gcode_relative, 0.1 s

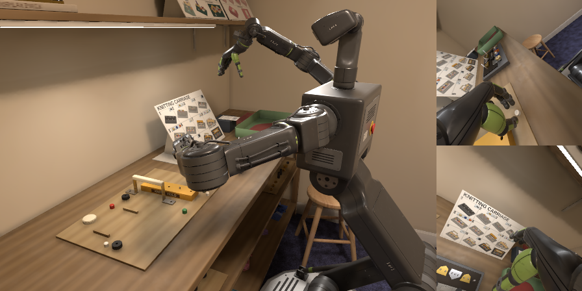R 562 -177 385, 0 0 -100, 100 0 0, 96, tips 15 -12 123, 21 106 124, 4 106 125, -13 107 122, -28 104 102. L 388 230 45, 1 -1 -100, -21 98 -1, 23, tips 15 -28 124, 24 -65 126, 6 -66 125, -10 -40 66, -22 -40 59. Base. Camera -205 950 574, 56 -74 -37, -80 -59 -1

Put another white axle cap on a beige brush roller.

T2 G91 G1 X-1.8 Y-0.9 Z-4.1
